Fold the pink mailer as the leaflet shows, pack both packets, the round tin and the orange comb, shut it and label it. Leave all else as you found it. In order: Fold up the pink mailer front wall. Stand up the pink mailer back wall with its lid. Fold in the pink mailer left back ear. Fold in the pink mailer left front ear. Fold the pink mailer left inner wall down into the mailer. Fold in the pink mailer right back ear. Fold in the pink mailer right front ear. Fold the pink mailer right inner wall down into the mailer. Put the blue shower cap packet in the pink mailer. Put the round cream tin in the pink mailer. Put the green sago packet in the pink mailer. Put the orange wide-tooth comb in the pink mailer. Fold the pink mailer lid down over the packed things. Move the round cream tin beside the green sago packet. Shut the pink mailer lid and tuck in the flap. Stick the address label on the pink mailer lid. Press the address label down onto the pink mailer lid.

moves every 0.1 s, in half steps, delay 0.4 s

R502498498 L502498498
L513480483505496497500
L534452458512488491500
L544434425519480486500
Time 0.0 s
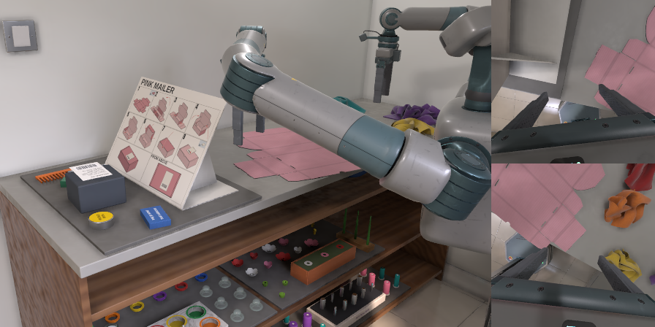C520 R620590654500600500547500588128e702525629 L503601567500600500547500588128e501545482

L543436395525474481500
L527452378525474481500
L506468374524474479477e478518329
R500498498 L487478378522474479500e485530333
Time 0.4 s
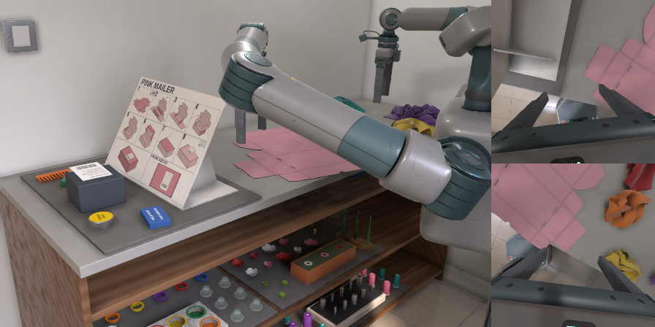C520 R620591654500600500547500588128e702526629 L506597564502600503544496590128e500544479

L469482384522476479460
L457486391523476481476
L447490393523476481472
L438494399521476483500
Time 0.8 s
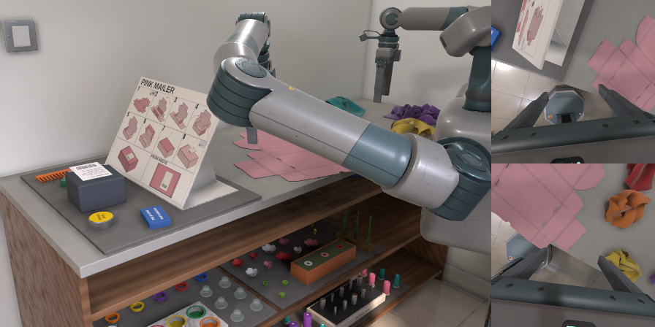C520 R620590654500600500547500588128e702526629 L510589546511598518529479593111e496544455

L432496402521476483476e519554375
L427500407521476483500e523552387
L422500410523476483477e527550396
L414504412523476481500e529554404
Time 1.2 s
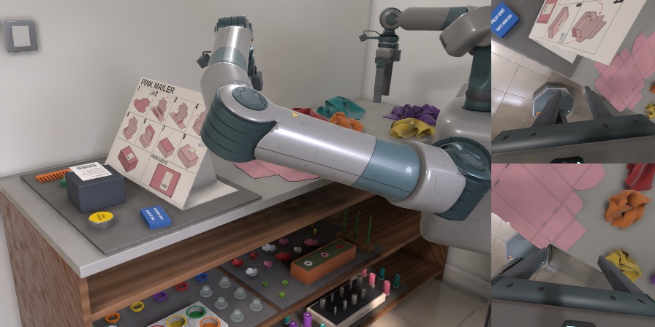C520 R620590654500600500547500588128e702526629 L502587529518593532513465593059e495551429

L406506411523474481489e529554414
L400510411521476483500e526550429
L393514410518480486500e523542444
L391520408512486491500e517536462
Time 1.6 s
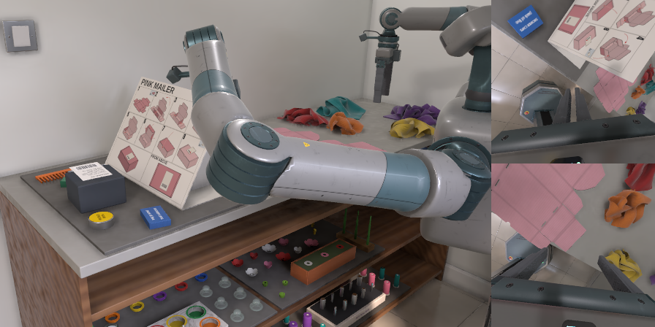C520 R620590654500600500547500588128e702526629 L490587514521586546497453588011e499560410

L389526409e505524485
L392534406e499520496
L398540403500498500500e498516500
L422536418
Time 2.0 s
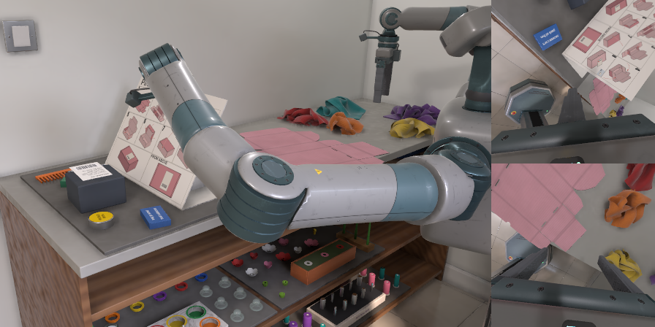C520 R620590654500600500547500588128e702526629 L474589500523578558482445581000e503568397

L454524446
hold
hold
hold
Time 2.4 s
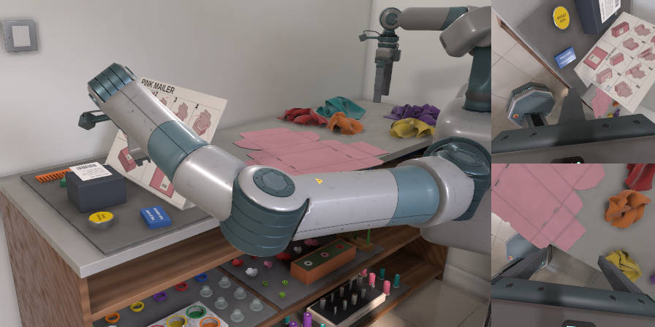C520 R620590654500600500547500588128e702526629 L456595485523576561479443579000e504572395

hold
hold
hold
hold
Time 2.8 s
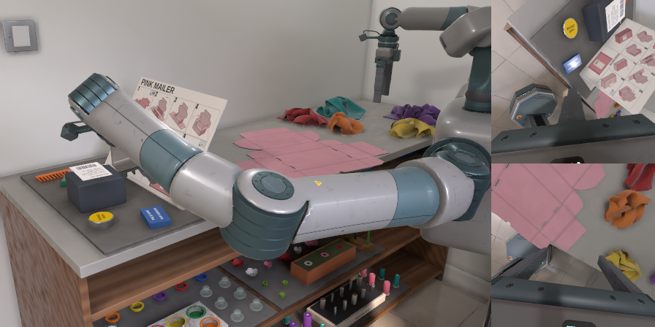C520 R620590654500600500547500588128e702526629 L452597480522576561479443580000e504573394

L504496499
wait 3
L502498500 B499499499
B494493494
B484483484
B474472474
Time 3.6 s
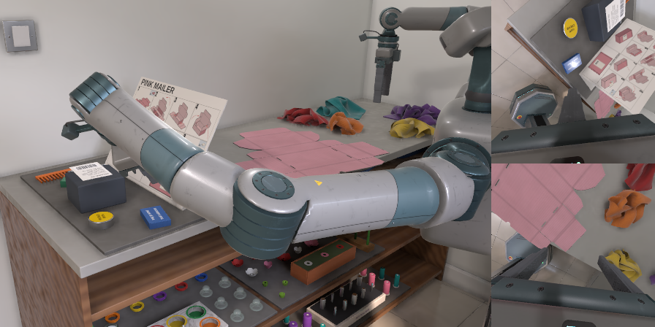C520 R620590654500600500547500588128e702526629 L452597480522577560479443580000e504573394

B465463465
B460458461
B459457459
B462460462
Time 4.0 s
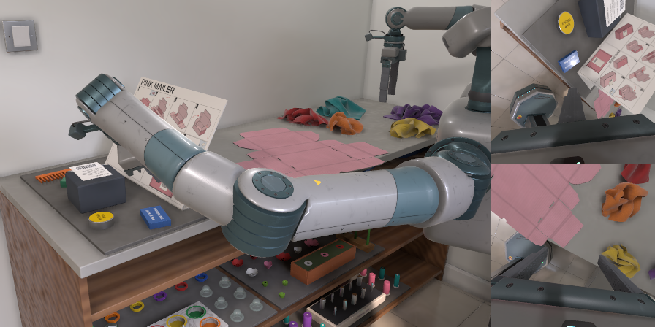C520 R629590655501600500549499587128e708526629 L456598487525576560481443580000e506573398

B467465467
B475474475
B486485484
hold
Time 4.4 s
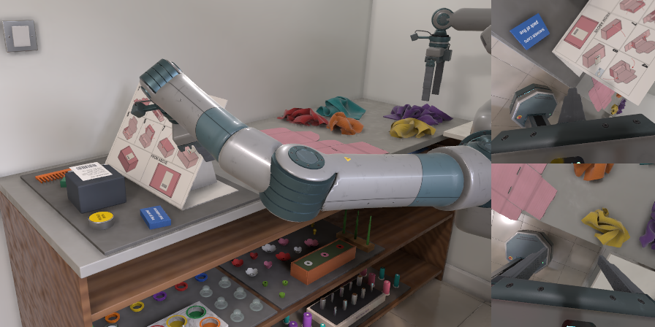C520 R673590663500600500559500581128e745526627 L482596516530577556491443582000e518573420

hold
hold
hold
hold
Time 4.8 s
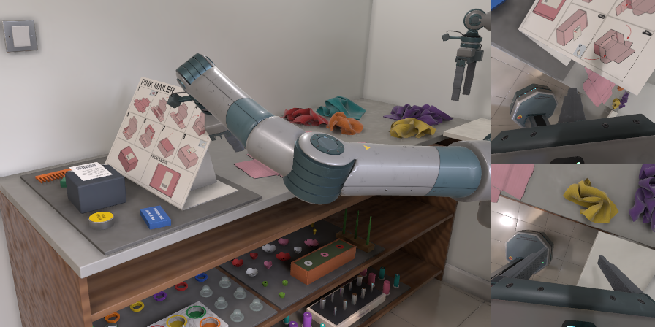C520 R696591665499600500564501577128e769526624 L496596530534577554496444582000e528573435

hold
hold
hold
hold
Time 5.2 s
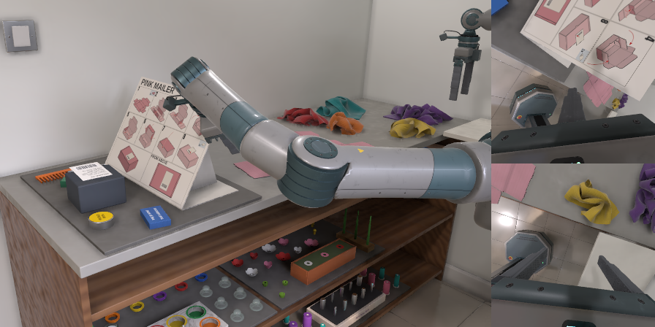C520 R694590665500600500564500577128e769526624 L494597530534577554496443582000e527573435

hold
hold
hold
R498500502500498502500
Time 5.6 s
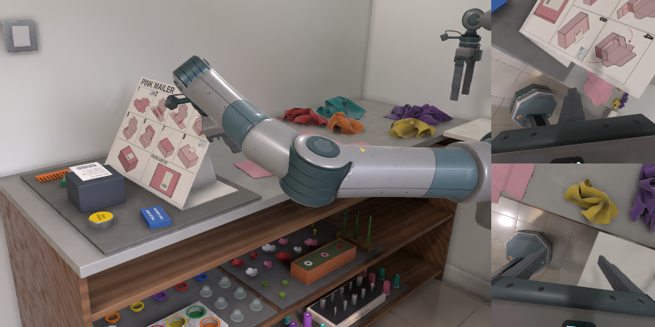C520 R695590665500600500564500577128e769526624 L495597530534577554496443582000e527573435

R495504507503496504500
R491508516505494505500
R485512526508490507500e499510513
R478516533512486510500e497514515
R472520543515480511500e498518519
R466522550517476515500e501526522
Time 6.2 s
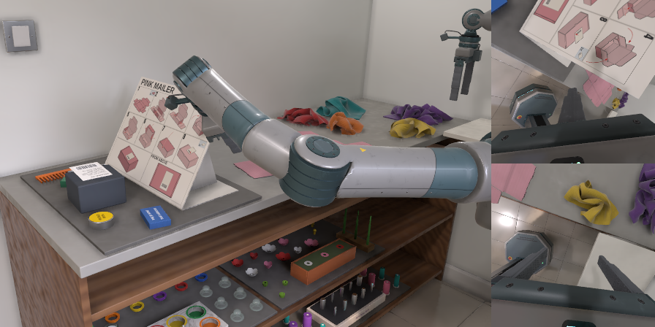C520 R694591666499600500563500578128e769526624 L495597530534577554496443582000e527573435

R459524558520474516500e499532527
R452526565524470517500e502538528
R446528573528466519500e501544533
R436526577533462522500e501550535
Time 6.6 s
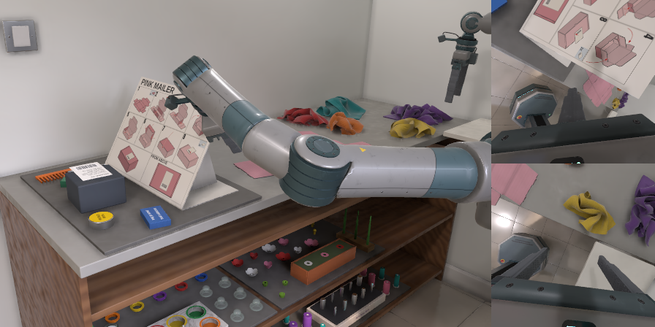C520 R690594671494600506556498583128e770529626 L495597530534577554496443582000e527573435

R429524580537458523500e502556536
R423522582542454524500e502562536
R417518583546450523500e502564536
R411512582552448524500e500572539
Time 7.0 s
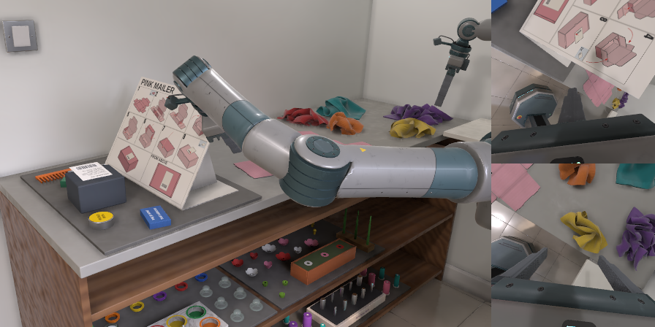C520 R682598682483597517542492590128e770534631 L495597530534577554496443582000e527573435

R404504577556444523500e498576539
R399498572562442524500e498586539
R395490563568442522500e496588538
R395484553572440524500e495596536
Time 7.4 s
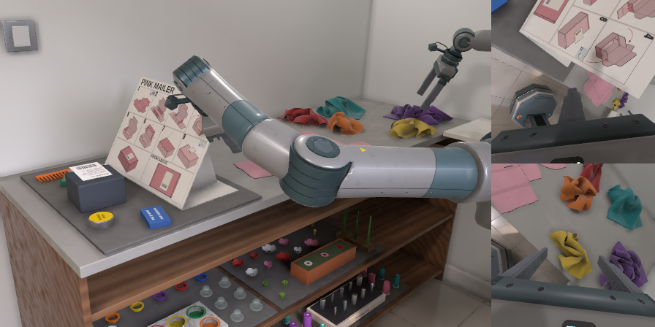C520 R670602695465588531520475595128e770543636 L495597530534577554496443582000e527573435

R394474541579440524500e493602534
R396468528585442525500e491610533
R399460517589444526500
R407454503595448525500
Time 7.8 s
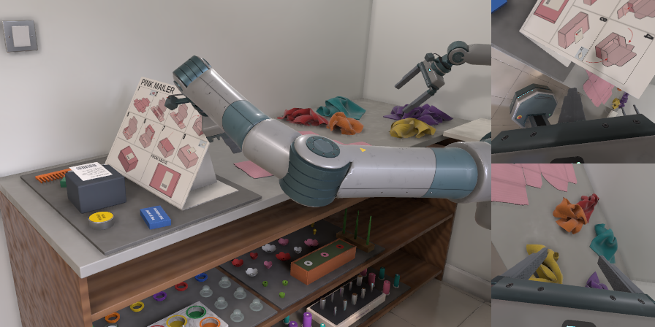C520 R654602707443570543496445584128e770556642 L495597530534577554496443582000e527573435

R415450495599452526500
R424452487604458527500
R432456486604464529500
R435466483602472528500
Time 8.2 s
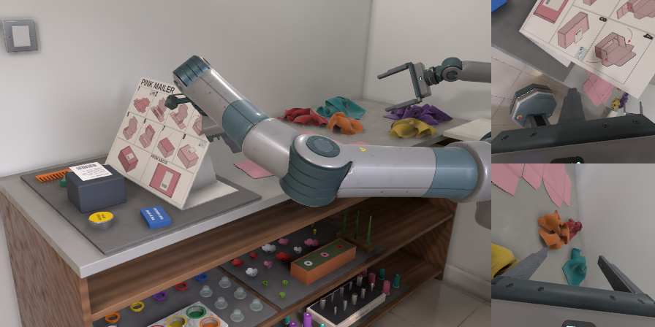C520 R637597713421540546483413546128e769571647 L495597530534577554496443582000e527573435

R433476483593478525500
R428488478584482521500
R419496472577484518500
R410502462572484513500
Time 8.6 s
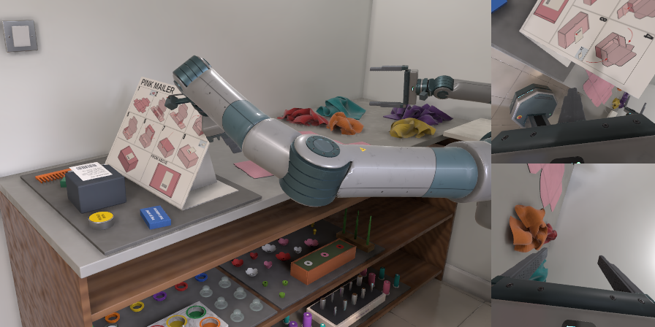C520 R624590712408503539492401489128e765591651 L495597530534577554496443582000e527573435

R399508448570482512500
R392510433569480508500
R382514416569478508500
R502508500502500498500
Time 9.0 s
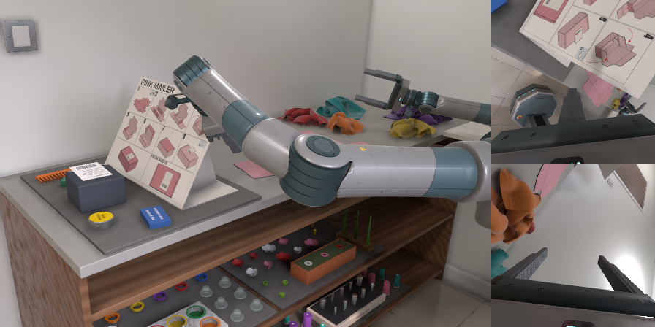C520 R613588709406477524506417444128e754610654 L495597530534577554496444582000e527573435

R502502502502500500500
R502500502
hold
hold
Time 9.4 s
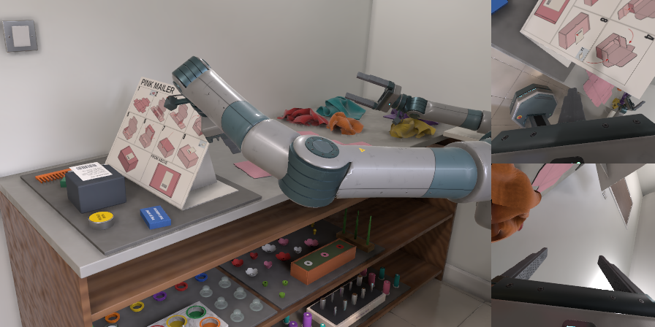C520 R605589705405471515511429431128e745616657 L495597530534577555496443582000e528573435

R502498502 L502496502
R502492502e498492500 L502490502e499492504
R502480502e498480500 L502476502e499480504
R504462501e500462500 L502462500e498464502
R506444499e500448500 L504446497e499450504
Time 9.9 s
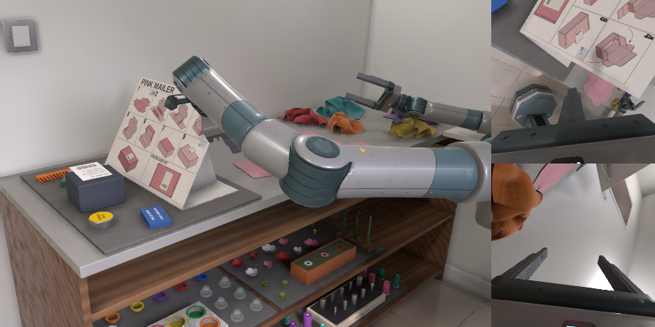C520 R605589705405471515510430430128e745616657 L495597530534577555496443582000e527573435

R505432497e498438502 L503436495e499440504
R504430497e498436502 L502430498e497438507
R502432500e496436503 L502430500e498438509
R502436500e496440503 L502434500e497440507
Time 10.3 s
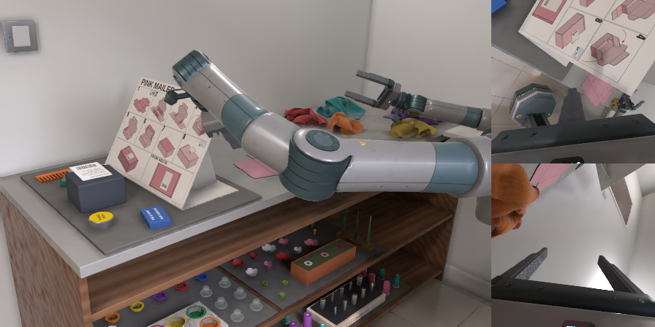C520 R605585706405471515511429430128e745613657 L495593530534577554496443582000e527570435

R502442500e496444501 L502442498e499444504
R502440498e496444501 L502442498e499442504
R502440498e496444501 L502442498e499442504
R502440498e496444501 L502440500e499442504
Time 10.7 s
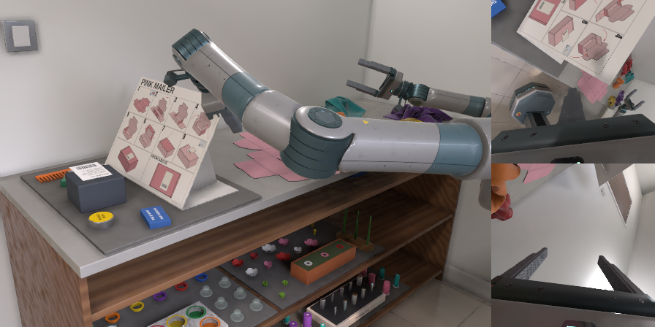C520 R605575705405471515510429430128e745603657 L495582530534577554496443582000e527561435

R502438500e496442501 L502438500e497442507
R502438500e496440501 L502438500e497440507
R502438500e496440501 L502438498e499440504
R502440498e496440501 L502440498e499440504
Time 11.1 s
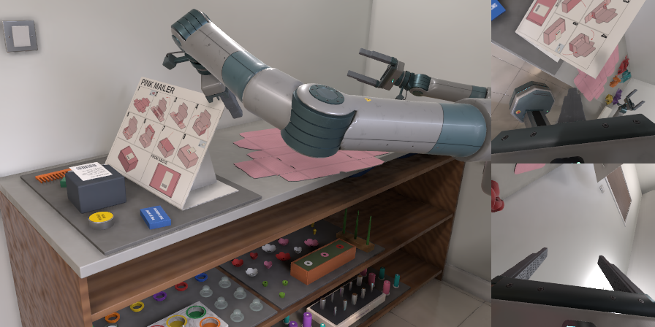C520 R605565705405471515510429430128e745594657 L495573530534577554496443582000e527551435

R502440498e496442501 L502440498e499440504
R502446498e496446501 L502446498e498444502
R502456498e496454499 L502456498e498450502
R504470497 L502472498e498466502
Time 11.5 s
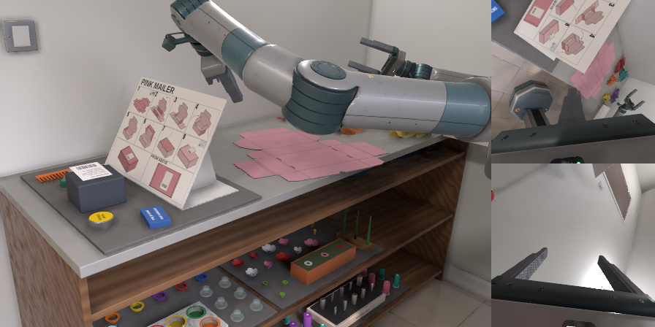C520 R605556706405471515510429430128e745584657 L495563530534577554496443582000e527542435

hold
R502494498 L502494500
L502496500
hold
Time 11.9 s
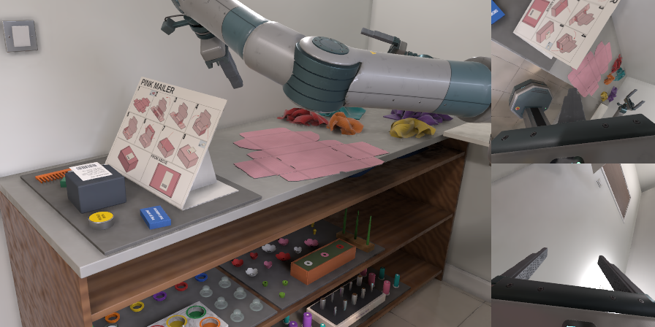C520 R605547706405471515510429430128e745575657 L495555530534577554496443582000e528532435

hold
hold
R496470489512492499500 L537504521499504504500
R487444478524484499500 L572512542495510507500
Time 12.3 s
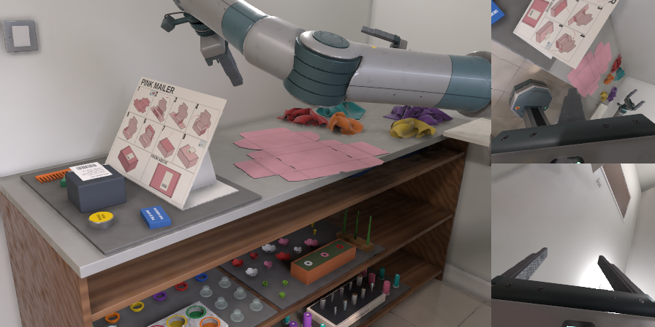C520 R605547706405471515510429430128e745573657 L495554530534577554496444582000e528530435

R477426466536478497500 L601528561493520514500
R468426456540476496500 L610542565491528516500
R462434447542474495500 L612554566490532520500e487500537
R459442439542474495500 L612560564488534521500e486498548
R453452434544474495500 L611562562488536521500e484494559
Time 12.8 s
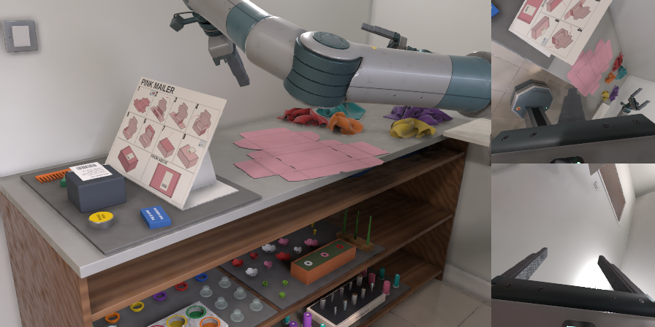C520 R604542704405471508514434426128e744570658 L501555534534578552499445583000e528530434

R452462428544474495500 L611562562488536521500
R449472425542474495500 L609562563488536521500
R447482423542474495486 L607564563488534523500
R445494424542474495500 L605564564488534523500
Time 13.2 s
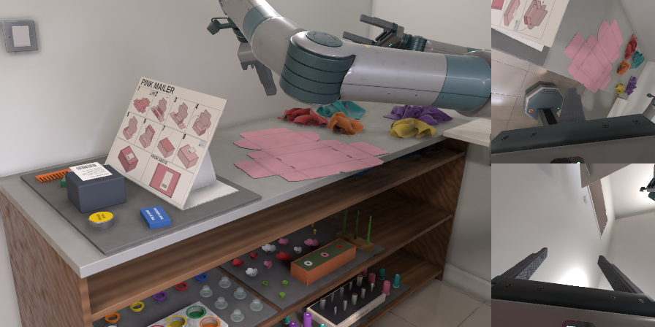C520 R598531696404473488524453415128e738562663 L519564545533585542520451585000e526531439

R446504426542474495486 L605564564488534523500e486498609
R444516426542474495500 L603564564488536521500e490494619
R444526428544474495486 L602564566488536521500e496492626
R445534432544472495500e412480508 L596572568488536521500
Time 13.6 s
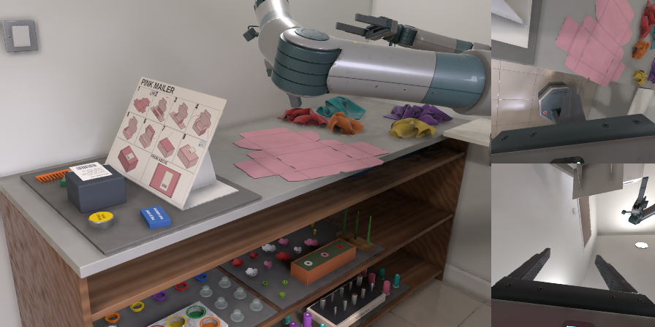C520 R589527684407481469535473411114e728558666 L536575555529591529542461582000e523530450

R446540436542472495486 L590578567488534523500
R446544440542474497500 L587584563488534523500
R447550442542474497486 L585588562488534523500
R450556445544474495500 L584590560490534522500
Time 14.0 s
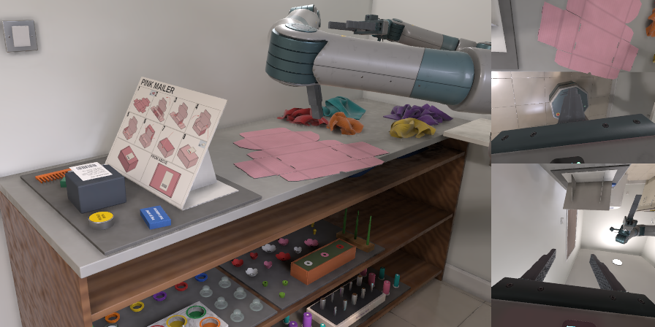C520 R580530673412492453548493412086e715555668 L552586566522596518561473574000e522529468

R450558449544474495486 L583594556490534520500
R454564455544474495500 L578600551490532520500
R454568457544474495486 L569598547492528518500
R455572460542474495500 L547574531
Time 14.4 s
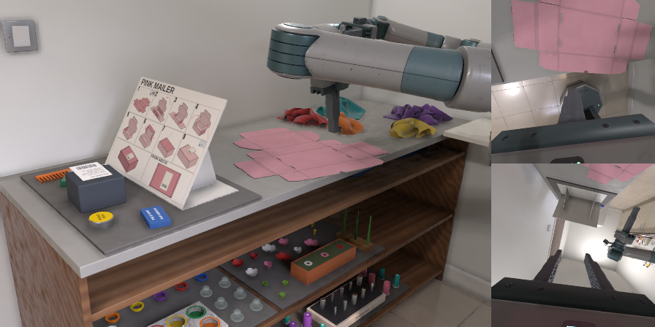C520 R571538664420507440561511421058e702553669 L566599577512599507577486562000e523530491

R458574464542474495486 L526540517
R460576467542474495500
R463578469544474495484
R466580472544474497500e421478476 L501498496
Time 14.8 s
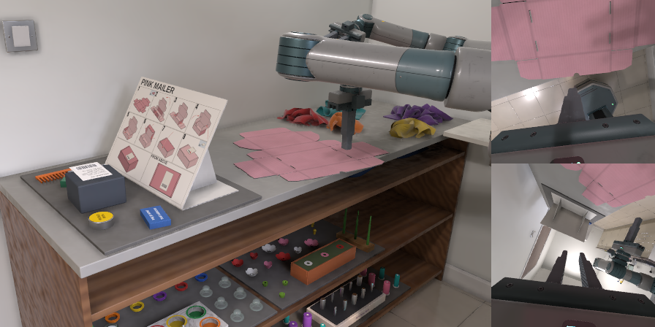C520 R563549657430524432572527436030e688551668 L578615585501600500588499548000e530536513

R469582478544474497500e423482473
R472586481544474497500
R474586483544474495500
R476588485544474495500
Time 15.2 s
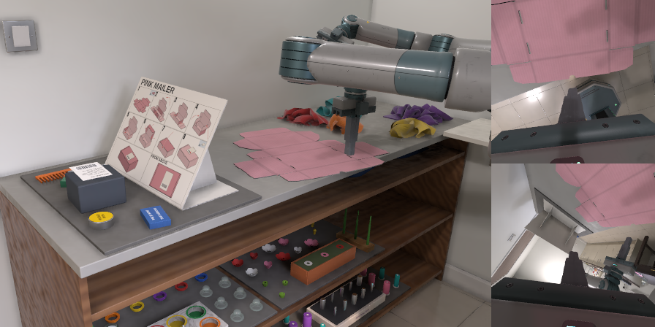C520 R557561653441542431581538455000e675549665 L580619587500600500589500546000e532538518

R481588486544474495500
R483590489544476495500
R486590493544476495500 L502498498500502500500
R489590496544474497500
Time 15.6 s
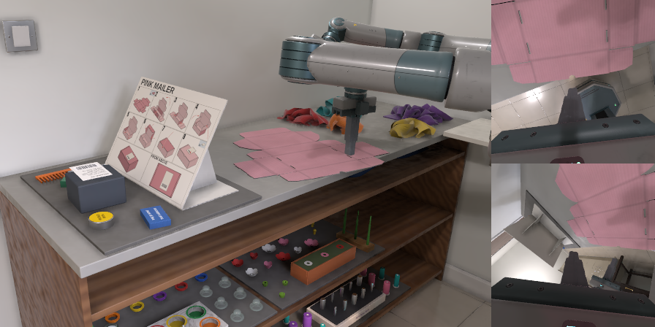C520 R552576650452559435586545477000e664546662 L580619587500600500589500546000e532538518

R491590498544474497500
R494590499544474497500
R496592501542474495500
R498596502542474495500
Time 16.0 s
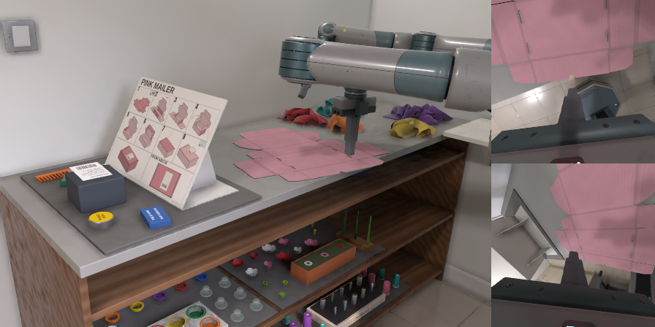C520 R549590649463575445589545500000e656546658 L580619587500600500589500546000e532538518

R501596504540476496500e472512481
R500572502530482498500 Le500496500
hold
hold
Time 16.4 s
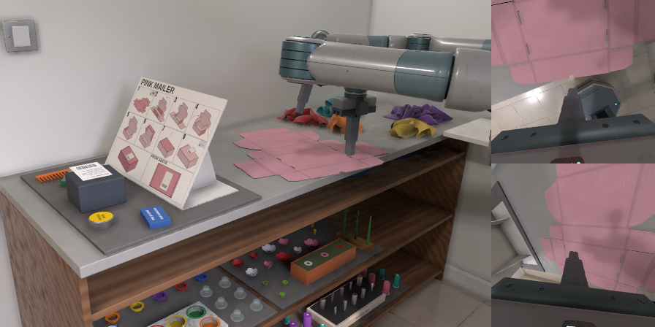C520 R548605649472587459588540524000e650547655 L580619587500600500589500546000e532538518

hold
hold
hold
hold
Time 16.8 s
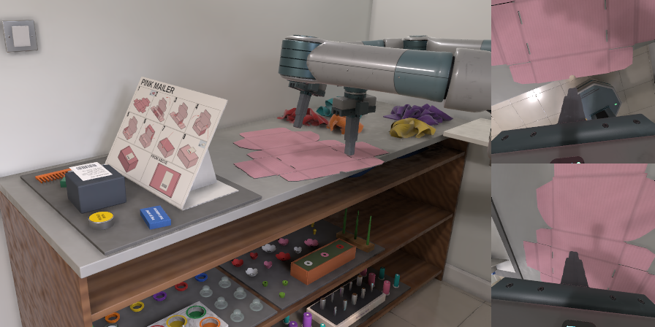C520 R547617650476593470586534538000e647548653 L580619587500600500589500546000e532538518

hold
R504496497
R505494495
hold
R504496497
R502498498
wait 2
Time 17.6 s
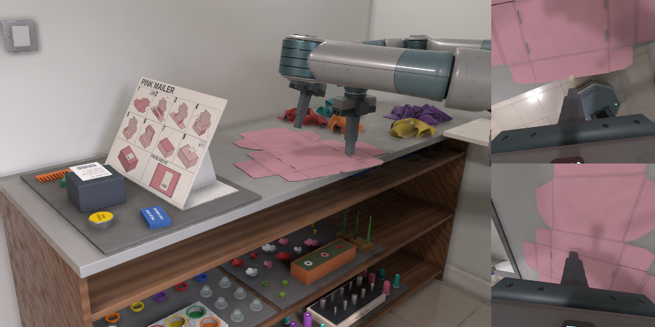C520 R548617650476593471586534538000e648548653 L580619587500600500589500546000e532538518

R502526498 L502528498
R504556497 L502556500
R504582499 L502582500
R504590499 L502586500
R504576499 L502572498
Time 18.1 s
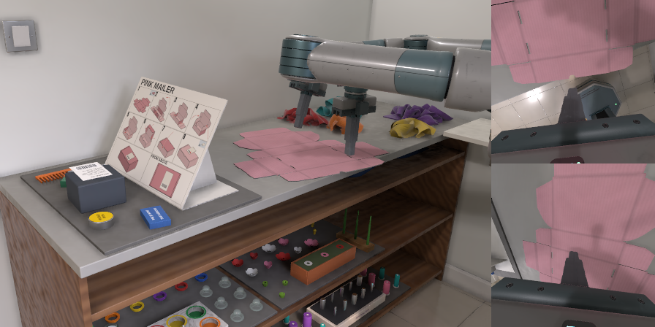C520 R548616650476593471586534538000e648548653 L580619587500600500589500546000e532538518

R504560497502500500500 L504550497
R504536497
R502516498
hold
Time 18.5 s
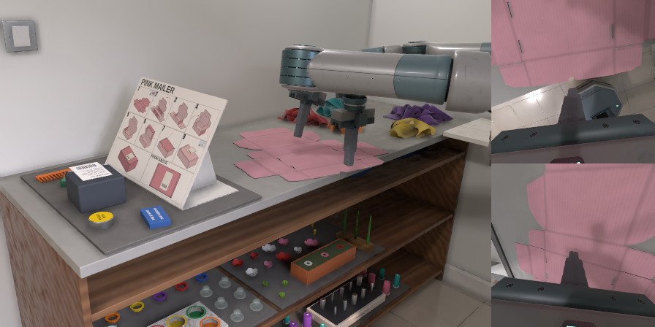C520 R548627650476593471586534538000e647554652 L580629587500600500589500546000e533544519

L500500498
hold
hold
hold
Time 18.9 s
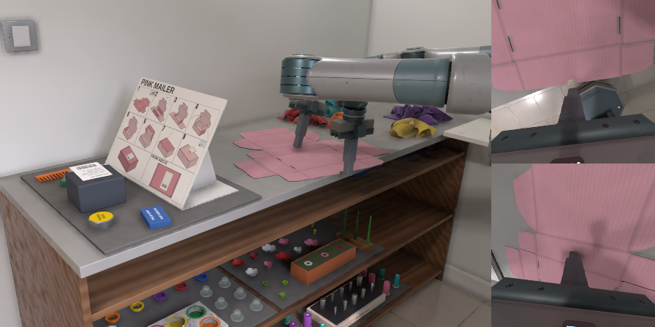C520 R548635650476593471586534539000e647558651 L581636587500600500589500546000e533549519

R502504498 L498498502
R502506498 L496500509
L492500518
L488500523
L490498519
L494496511502500502500
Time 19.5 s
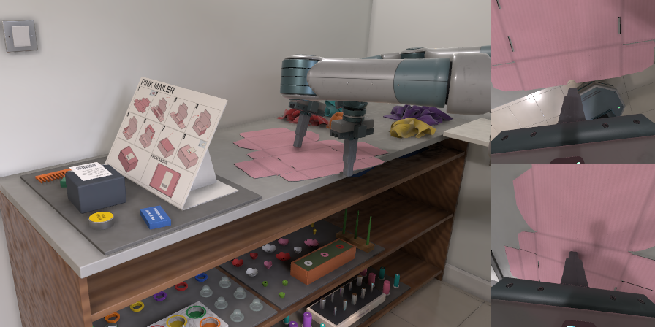C520 R548635650476593471586534539000e647558651 L580636587500600500589500546000e533549519

L497486505509500504500
L499474504519500510500
L497466505528500515500
L497462505532500518500
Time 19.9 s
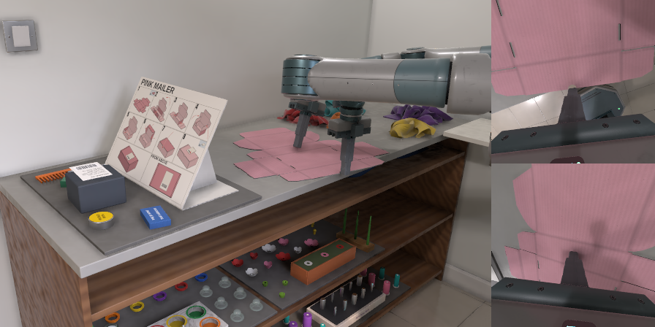C520 R548635650476593471586534539000e647558651 L579636590500600500589500546000e534549521

L497458507534500517500
L496458509532500516500
L497466507523500512500
L499478504513500505500
